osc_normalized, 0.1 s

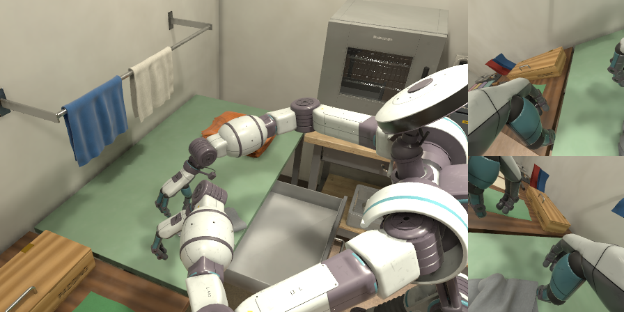R 825 28 911, 1 2 -100, 66 75 2, 45, tips 21 25 153, 30 91 154, 6 91 154. L 713 220 939, 1 1 -100, -77 -64 -1, 45, tips 21 -26 153, 30 -91 155, 6 -90 155. Base. Camera 171 953 1938, 34 -75 -57, -91 -42 1

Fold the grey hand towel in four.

[-0.002, 0.004, -0.026, -0.005, 0.004, 0.014, 0.25, 0.000, 0.000, 0.000, 0.000, 0.000, 0.000, 0.000, 0.000, 0.000, 0.000, 0.000, 0.000, 0.000, 0.000, 0.000, 0.25, 0.000, 0.000, 0.000, 0.000, 0.000, 0.000, 0.000, 0.000, 0.000, 0.000, 0.000, 0.000]
